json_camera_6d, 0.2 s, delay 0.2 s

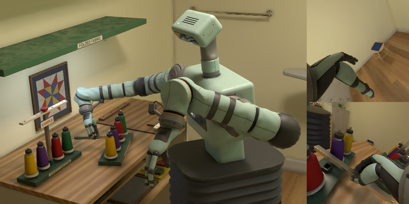R -261 155 2138, 43 87 25, -19 35 -92, 9, tips 13 29 104, 17 51 105, 4 51 105. L 12 174 1134, 3 94 34, 46 -32 83, 81, tips 13 10 103, 18 -89 104, 3 -90 105. Base. Camera 948, -3 -94 -34
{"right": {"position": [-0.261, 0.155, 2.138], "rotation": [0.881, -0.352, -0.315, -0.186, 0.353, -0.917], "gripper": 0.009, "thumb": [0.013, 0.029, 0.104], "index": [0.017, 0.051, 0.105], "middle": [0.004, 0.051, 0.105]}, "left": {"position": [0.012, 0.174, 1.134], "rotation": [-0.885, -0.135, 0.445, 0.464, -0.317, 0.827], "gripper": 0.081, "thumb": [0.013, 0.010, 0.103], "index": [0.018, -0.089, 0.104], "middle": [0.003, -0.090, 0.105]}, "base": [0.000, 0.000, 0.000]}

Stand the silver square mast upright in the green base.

{"right": {"position": [-0.266, 0.108, 2.117], "rotation": [0.973, -0.107, -0.204, -0.152, 0.371, -0.916], "gripper": 0.000, "thumb": [0.014, 0.040, 0.100], "index": [0.017, 0.044, 0.103], "middle": [0.004, 0.047, 0.104]}, "left": {"position": [0.013, 0.174, 1.134], "rotation": [-0.885, -0.136, 0.445, 0.464, -0.318, 0.827], "gripper": 0.081, "thumb": [0.013, 0.010, 0.103], "index": [0.018, -0.089, 0.104], "middle": [0.003, -0.090, 0.105]}, "base": [0.000, 0.000, 0.000]}
